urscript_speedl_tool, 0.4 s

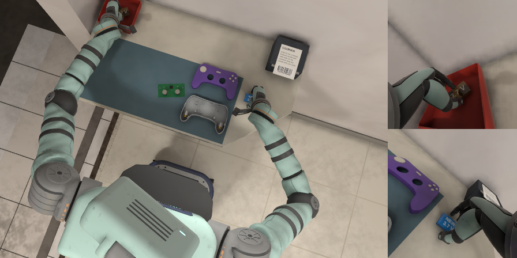R 219 1190 309, -13 99 6, 32 -1 95, 28, tips 13 11 105, 13 67 105, 5 37 62. L -265 1184 638, 11 95 30, 22 27 -94, 13, tips 13 -22 104, 13 -58 105, 5 -38 53. Base. Camera 1204, 1 99 16, 100 -1 0

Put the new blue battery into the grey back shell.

speedl(in_tool([-0.002, 0.000, 0.004, 0.00, 0.00, 0.00]), a=5) # right
rq_move(235) # right
set_thumb([0.000, 0.009, 0.000]) # right
set_index([0.000, -0.013, 0.000]) # right
set_middle([0.000, 0.000, 0.000]) # right
speedl(in_tool([0.002, -0.004, -0.014, 0.00, 0.00, 0.00]), a=5) # left
rq_move(203) # left
set_thumb([-0.007, 0.063, 0.020]) # left
set_index([-0.003, -0.064, 0.020]) # left
set_middle([0.000, 0.000, 0.000]) # left
set_base([0.000, 0.000, 0.000])
